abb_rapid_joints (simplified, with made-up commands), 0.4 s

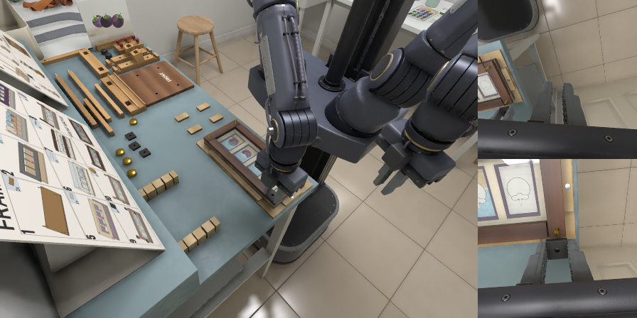R joints -41 65 6 80 -25 52 63, 408 157 74, 0 0 -100, 1 100 0, 25. L joints 30 -4 13 123 -22 56 -25, 305 330 215, 1 0 -100, 35 94 0, 13. Torso joints 538. Base. Camera 742 344 634, -47 -44 -77, -74 67 7
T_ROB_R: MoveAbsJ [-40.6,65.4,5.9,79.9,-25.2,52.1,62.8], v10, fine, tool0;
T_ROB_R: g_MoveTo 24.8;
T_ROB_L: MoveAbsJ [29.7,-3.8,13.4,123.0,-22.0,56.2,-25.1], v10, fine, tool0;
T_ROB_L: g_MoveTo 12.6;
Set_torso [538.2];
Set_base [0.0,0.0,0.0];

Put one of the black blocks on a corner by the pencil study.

T_ROB_R: MoveAbsJ [-41.8,64.8,5.7,82.6,-25.2,50.3,64.5], v40, fine, tool0;
T_ROB_R: g_MoveTo 13.8;
Set_base [0.2,0.0,0.0];
